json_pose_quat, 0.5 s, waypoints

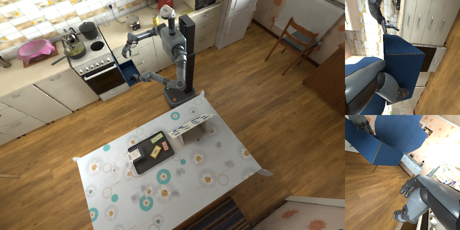R 517 -299 167, 21 10 -97, 88 41 23, 46, tips 16 16 124, 26 78 125, 6 78 124, -15 79 121. L 594 103 164, 72 -10 -68, -1 99 -15, 3, tips 17 -33 123, 24 -53 125, 6 -53 124, -13 -52 121. Base. Camera 586 1242 1403, -14 -42 -89, -90 44 -7
{"right": {"position": [0.517, -0.299, 0.167], "rotation": [0.061, 0.533, 0.838, 0.097], "gripper": 0.046, "thumb": [0.016, 0.016, 0.124], "index": [0.026, 0.078, 0.125], "middle": [0.006, 0.078, 0.124], "ring": [-0.015, 0.079, 0.121]}, "left": {"position": [0.594, 0.103, 0.164], "rotation": [0.393, -0.037, 0.916, -0.068], "gripper": 0.003, "thumb": [0.017, -0.033, 0.123], "index": [0.024, -0.053, 0.125], "middle": [0.006, -0.053, 0.124], "ring": [-0.013, -0.052, 0.121]}, "base": [0.000, 0.000, 0.000]}

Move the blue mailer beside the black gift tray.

{"right": {"position": [0.516, -0.300, 0.167], "rotation": [0.063, 0.533, 0.838, 0.099], "gripper": 0.047, "thumb": [0.017, 0.015, 0.124], "index": [0.027, 0.078, 0.124]}, "left": {"position": [0.594, 0.101, 0.164], "rotation": [0.391, -0.035, 0.917, -0.069], "gripper": 0.000, "thumb": [0.021, -0.063, 0.110], "index": [0.023, -0.035, 0.117], "middle": [0.006, -0.045, 0.119], "ring": [-0.013, -0.047, 0.118]}, "base": [0.041, 0.001, 0.063]}
